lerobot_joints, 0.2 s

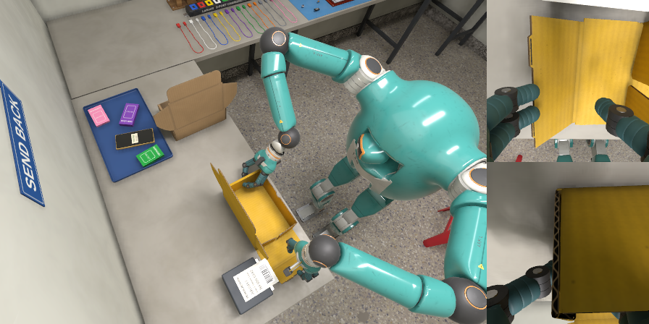R joints 119 66 -115 126 40 -59 16, 537 -177 37, 65 1 -76, -3 100 -1, 3, tips 0 -12 143, 12 9 145, -12 9 144. L joints 103 57 -76 90 -83 83 -34, 543 143 72, 1 -8 -100, 2 -100 8, 51, tips 0 34 146, 12 -34 146, -12 -34 146. Torso joints 434. Base. Camera 794 163 956, -28 -40 -88, -87 50 5
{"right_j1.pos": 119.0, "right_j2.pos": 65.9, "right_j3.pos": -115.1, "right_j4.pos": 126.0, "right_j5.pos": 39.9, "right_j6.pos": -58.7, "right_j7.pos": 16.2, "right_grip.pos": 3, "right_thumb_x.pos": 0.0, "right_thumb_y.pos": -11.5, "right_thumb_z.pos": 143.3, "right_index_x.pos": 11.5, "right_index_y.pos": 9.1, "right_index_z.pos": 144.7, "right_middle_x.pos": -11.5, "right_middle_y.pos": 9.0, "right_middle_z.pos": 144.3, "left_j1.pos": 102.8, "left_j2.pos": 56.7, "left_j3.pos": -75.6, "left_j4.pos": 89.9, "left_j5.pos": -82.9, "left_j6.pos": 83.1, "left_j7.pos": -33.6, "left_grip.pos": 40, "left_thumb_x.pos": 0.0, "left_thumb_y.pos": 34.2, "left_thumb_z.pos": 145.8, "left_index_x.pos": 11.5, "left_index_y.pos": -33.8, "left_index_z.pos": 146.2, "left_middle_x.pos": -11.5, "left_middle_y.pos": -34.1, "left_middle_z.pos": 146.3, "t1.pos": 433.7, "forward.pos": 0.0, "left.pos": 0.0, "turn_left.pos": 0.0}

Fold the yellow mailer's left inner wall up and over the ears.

{"right_j1.pos": 118.9, "right_j2.pos": 65.6, "right_j3.pos": -115.0, "right_j4.pos": 125.8, "right_j5.pos": 39.9, "right_j6.pos": -58.3, "right_j7.pos": 16.2, "right_grip.pos": 0, "right_thumb_x.pos": 0.0, "right_thumb_y.pos": 8.6, "right_thumb_z.pos": 132.9, "right_index_x.pos": 11.5, "right_index_y.pos": -6.8, "right_index_z.pos": 137.3, "right_middle_x.pos": -11.5, "right_middle_y.pos": -4.9, "right_middle_z.pos": 137.9, "left_j1.pos": 104.9, "left_j2.pos": 53.0, "left_j3.pos": -77.2, "left_j4.pos": 88.6, "left_j5.pos": -84.5, "left_j6.pos": 85.4, "left_j7.pos": -31.4, "left_grip.pos": 29, "left_thumb_x.pos": 0.0, "left_thumb_y.pos": 34.9, "left_thumb_z.pos": 145.5, "left_index_x.pos": 11.5, "left_index_y.pos": -24.0, "left_index_z.pos": 144.5, "left_middle_x.pos": -11.5, "left_middle_y.pos": -23.9, "left_middle_z.pos": 145.3, "t1.pos": 433.2, "forward.pos": 0.0, "left.pos": -0.1, "turn_left.pos": 0.0}
